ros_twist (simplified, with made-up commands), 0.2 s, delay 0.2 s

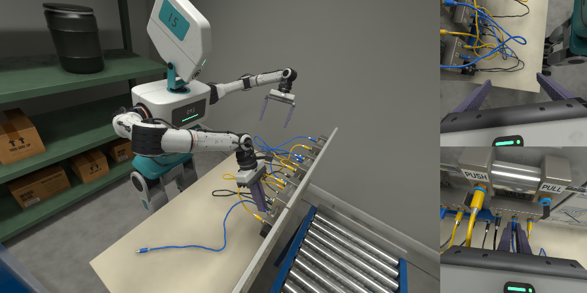R 600 -64 169, 57 1 -82, 2 -100 0, 12. L 381 410 255, 11 -39 -91, -96 -28 0, 128. Base. Camera 703 -580 764, -44 68 -59, 77 62 14

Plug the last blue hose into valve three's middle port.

right_twist: {linear: {x: 0.036, y: 0.004, z: -0.005}, angular: {x: -0.01, y: -0.06, z: 0.02}}
right_gripper: {position: 0.000}
left_twist: {linear: {x: 0.000, y: 0.000, z: 0.000}, angular: {x: 0.00, y: 0.00, z: 0.00}}
left_gripper: {position: 0.128}
cmd_vel: {linear: {x: 0.000, y: 0.000}, angular: {z: 0.00}}
